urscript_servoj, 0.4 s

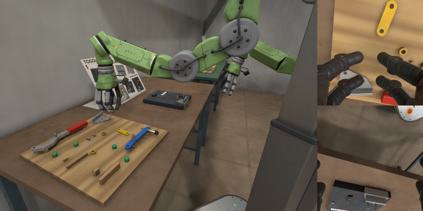R joints -5 -45 58 97 155 123 -8, 371 -97 111, 15 31 -94, -91 42 0, 126, tips 18 -74 147, 18 74 147, -18 74 147, -18 -74 147. L joints 52 -5 51 61 54 -139 -40, 350 533 101, 0 -2 -100, -75 67 -1, 17, tips 19 16 146, 18 -17 146, -18 -17 147, -18 16 147. Torso joints 805. Base. Camera -330 617 391, 84 -38 -39, -40 -91 1
servoj([-0.0845, -0.7905, 1.0206, 1.6872, 2.7096, 2.1395, -0.1472]) # right
rq_move(0) # right
set_thumb([0.018, -0.074, 0.147]) # right
set_index([0.018, 0.074, 0.147]) # right
set_middle([-0.018, 0.074, 0.147]) # right
set_ring([-0.018, -0.074, 0.147]) # right
servoj([0.9008, -0.0898, 0.8979, 1.0734, 0.9452, -2.4316, -0.6923]) # left
rq_move(220) # left
set_thumb([0.019, 0.016, 0.146]) # left
set_index([0.018, -0.017, 0.146]) # left
set_middle([-0.018, -0.017, 0.147]) # left
set_ring([-0.018, 0.016, 0.147]) # left
set_torso([0.805])
set_base([0.000, 0.000, 0.0000])

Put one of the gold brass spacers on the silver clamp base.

servoj([-0.0847, -0.7902, 1.0209, 1.6865, 2.7087, 2.1399, -0.1473]) # right
servoj([1.0247, 0.0201, 0.7311, 1.0876, 0.8595, -2.3297, -1.0815]) # left
set_index([0.018, -0.018, 0.147]) # left
